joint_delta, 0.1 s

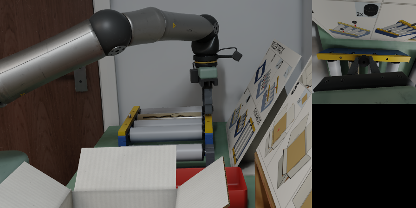R joints -5 66 67 61 -58 83 -127, 603 354 90, 0 0 -100, 10 -99 0, 30. Torso joints 463. Camera 575 -984 400, -9 97 -21, 100 7 -6

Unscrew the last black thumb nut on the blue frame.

R499499500495501503502512
